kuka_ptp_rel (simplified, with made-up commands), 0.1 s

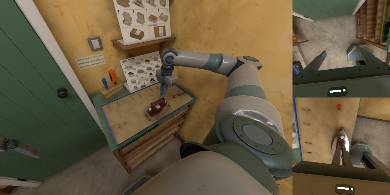R joints 84 75 -79 125 92 -95 -40, 458 -410 171, 0 0 -100, -100 1 0, 8. L joints 75 63 -72 122 87 -98 57, 496 344 142, 0 0 -100, 0 -100 0, 128. Torso joints 732. Base. Head -34 44. Camera 122 -46 621, 59 -40 -70, -56 -83 0

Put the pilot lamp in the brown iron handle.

R: PTP_REL {A1 -0.46, A2 0.29, A3 -0.18, A4 -0.09, A5 -0.43, A6 0.47, A7 -0.41}
R: GRIP(6.4)
